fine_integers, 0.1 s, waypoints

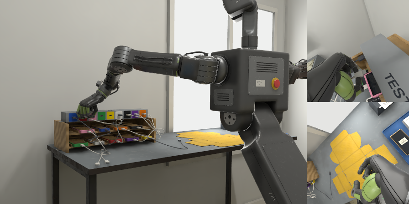R 471 -420 265, -3 91 -42, 55 -33 -77, 8, tips 17 30 107, 18 64 108, 6 44 74, -10 40 66, -21 39 59. L 562 511 148, 17 7 -98, 11 -99 -5, 2, tips 18 -34 106, 19 -58 108, 6 -45 63, -10 -43 56, -22 -41 51. Base. Camera -830 940 303, 86 -50 -5, -50 -87 1
47124,-41980,26517,-19243,-5999,-3380,842,1730,3022,10656,1799,6365,10757,578,4363,7446,-982,4004,6616,-2139,3903,5931,56226,51079,14843,-30613,-1656,-2649,228,1779,-3420,10581,1851,-5775,10809,626,-4521,6306,-1007,-4266,5608,-2156,-4143,5087,0,0,0

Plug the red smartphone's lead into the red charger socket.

47127,-42008,26543,-19248,-5999,-3376,852,1732,3009,10656,1750,6317,10774,569,4381,7476,-987,4054,6535,-2091,3919,5908,57192,51119,14875,-30618,-1653,-2668,0,2093,-5825,9068,2439,-3237,8885,627,-4431,6297,-1022,-4287,5571,-2115,-4143,5091,12,-4,0
